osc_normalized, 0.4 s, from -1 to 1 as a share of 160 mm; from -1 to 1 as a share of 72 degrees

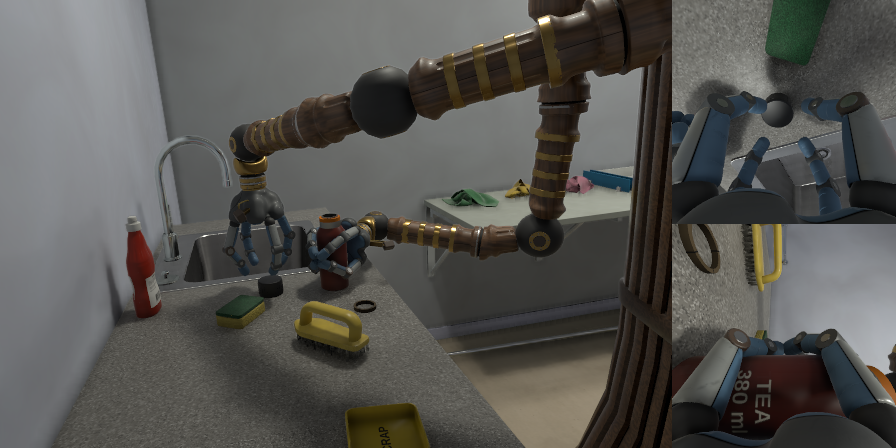R 656 -148 89, 50 87 0, 61 -35 71, 4, tips 0 -12 169, 13 -2 169, 0 12 169, -13 -1 169. L 789 -182 77, 0 0 -100, 79 62 0, 73, tips 0 47 179, 46 0 179, 0 -46 179, -46 0 179. Camera 555 894 453, 5 -96 -26, -100 -3 -7

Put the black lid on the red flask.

[0.000, 0.000, 0.000, 0.000, 0.000, 0.000, 1.00, 0.000, 0.000, 0.000, 0.000, 0.000, 0.000, 0.000, 0.000, 0.000, 0.000, 0.000, 0.000, -0.069, 0.014, -0.125, 0.000, 0.000, 0.000, 0.24, 0.000, 0.000, 0.000, 0.000, 0.000, 0.000, 0.000, 0.000, 0.000, 0.000, 0.000, 0.000]
